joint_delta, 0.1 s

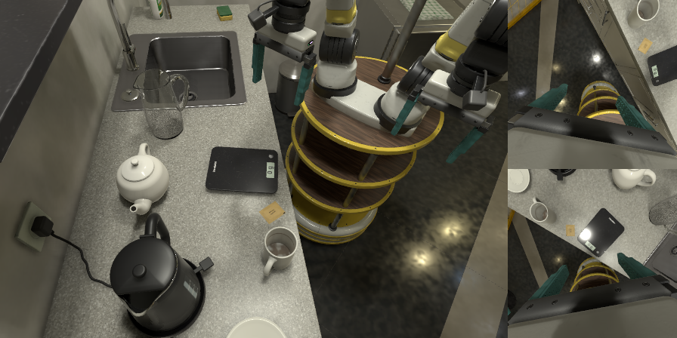R joints -14 16 3 77 -11 86 17, 575 -86 326, 6 -1 -100, 0 -100 1, 110. L joints 2 3 -2 94 -9 83 -2, 489 241 302, 0 0 -100, 0 -100 0, 110. Camera 1047 211 757, -47 -36 -81, -63 78 3

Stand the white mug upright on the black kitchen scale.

R483550504476494459526500 L500500500500500501500500
